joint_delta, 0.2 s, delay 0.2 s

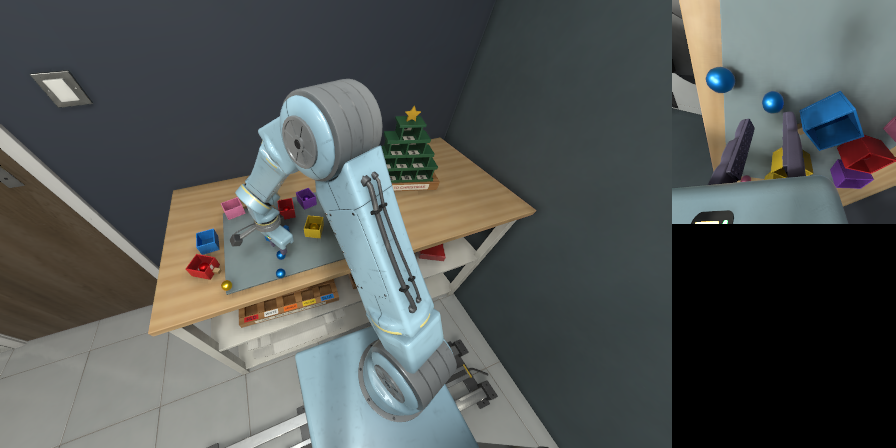R joints -19 28 9 114 -18 45 80, 468 201 69, 0 0 -100, 86 50 0, 35. Torso joints 440. Base. Camera 14 160 626, 63 -21 -75, -32 -95 0

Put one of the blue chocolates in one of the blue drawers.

R494533491513510444524500
